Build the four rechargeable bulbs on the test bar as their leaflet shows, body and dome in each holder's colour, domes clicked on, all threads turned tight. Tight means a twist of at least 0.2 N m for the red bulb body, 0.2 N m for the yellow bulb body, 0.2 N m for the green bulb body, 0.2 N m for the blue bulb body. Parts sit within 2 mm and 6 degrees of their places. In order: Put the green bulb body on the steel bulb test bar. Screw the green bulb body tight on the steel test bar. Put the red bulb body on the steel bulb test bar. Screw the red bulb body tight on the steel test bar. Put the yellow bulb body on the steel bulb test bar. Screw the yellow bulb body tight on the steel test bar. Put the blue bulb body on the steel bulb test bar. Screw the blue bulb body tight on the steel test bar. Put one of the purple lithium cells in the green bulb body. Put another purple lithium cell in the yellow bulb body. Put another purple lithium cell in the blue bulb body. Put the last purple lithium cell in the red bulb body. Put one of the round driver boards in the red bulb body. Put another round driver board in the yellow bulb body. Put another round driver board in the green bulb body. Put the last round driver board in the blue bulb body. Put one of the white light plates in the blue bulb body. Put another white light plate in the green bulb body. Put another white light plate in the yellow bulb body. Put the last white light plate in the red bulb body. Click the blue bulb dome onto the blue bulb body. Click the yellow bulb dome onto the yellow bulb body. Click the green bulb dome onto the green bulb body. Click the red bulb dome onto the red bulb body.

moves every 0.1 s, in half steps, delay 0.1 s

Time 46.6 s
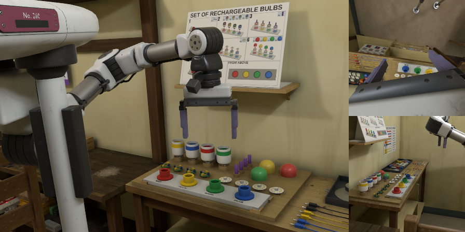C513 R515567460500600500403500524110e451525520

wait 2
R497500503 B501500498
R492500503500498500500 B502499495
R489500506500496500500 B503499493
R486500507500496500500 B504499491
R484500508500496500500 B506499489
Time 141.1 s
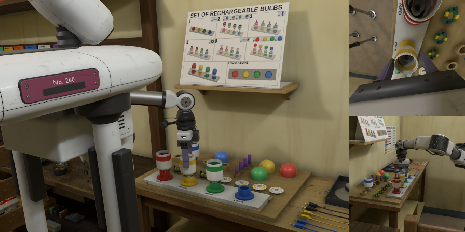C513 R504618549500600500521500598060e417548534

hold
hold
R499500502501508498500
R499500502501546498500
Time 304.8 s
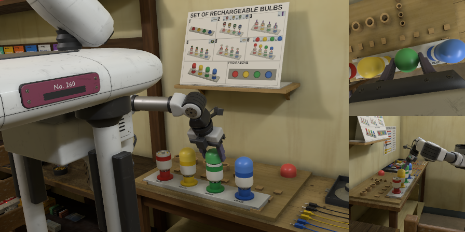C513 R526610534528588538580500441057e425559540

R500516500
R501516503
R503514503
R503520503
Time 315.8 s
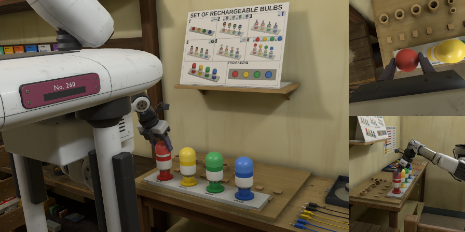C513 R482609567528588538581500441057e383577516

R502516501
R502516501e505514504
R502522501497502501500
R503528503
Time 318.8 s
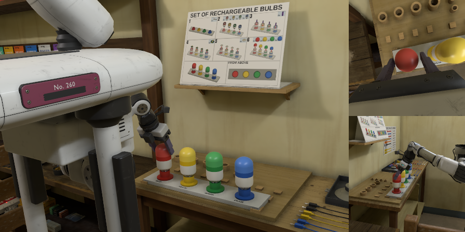C513 R482609566528588538580500441067e383578516

R497450497
R493446491
R480436474
R468432458
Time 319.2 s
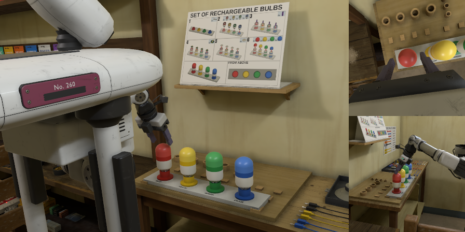C513 R481600565528588538580500441070e383574516

R463440450
R464454452
R472476462
R480496474
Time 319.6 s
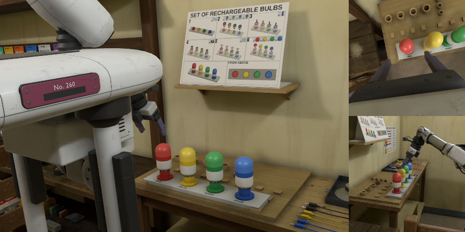C513 R474588555528588538581500441089e378569508

R490504487
R497502497
hold
hold
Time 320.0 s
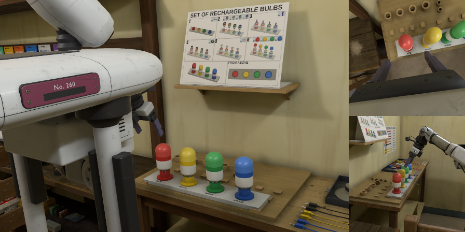C513 R472588552528588538581500441089e376570505

hold
hold
hold
hold
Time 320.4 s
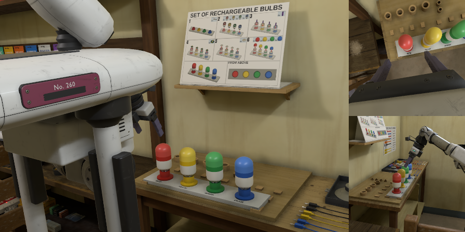C513 R472588552528588538580500441089e376570505

hold
hold
hold
hold
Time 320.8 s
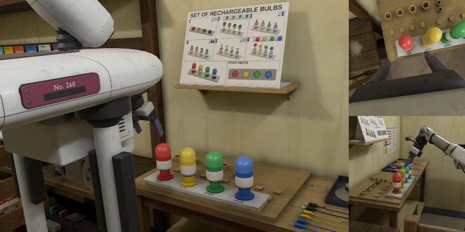C513 R472588552528588538581500441089e376570505

done
